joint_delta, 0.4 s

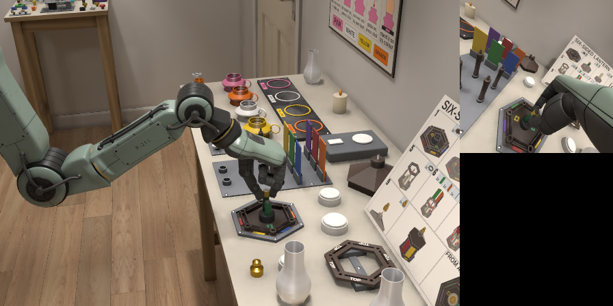R joints 25 13 109 4 -81 -5, 613 -210 921, 6 -2 -100, 94 -33 7, 0, tips 19 43 148, 21 71 150, 8 54 76, -13 52 68. Torso joints 667. Base. Camera 132 -1091 1556, 36 80 -47, 90 -43 -3

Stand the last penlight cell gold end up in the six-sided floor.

R500495493501513499500t502511497i502489496m500500500r500500500
